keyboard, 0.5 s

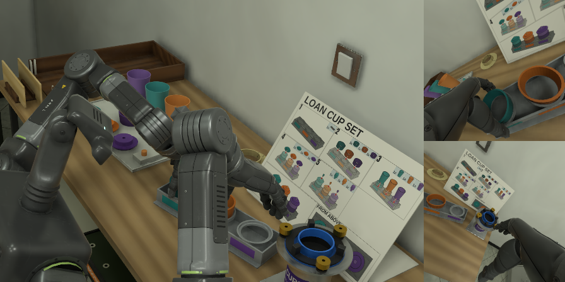R 105 636 824, 0 100 0, 87 0 50, 96, tips 15 -12 123, 21 106 124, 4 106 125, -13 107 122, -28 104 102. L 5 854 1214, 0 100 -1, -58 0 -82, 91, tips 15 6 125, 24 -100 125, 6 -100 126, -10 -41 63, -22 -40 57. Base. Camera 1759, 4 51 86, 100 -8 0

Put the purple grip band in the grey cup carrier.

L> a3 r24 w2 x1 ring 0 1 2
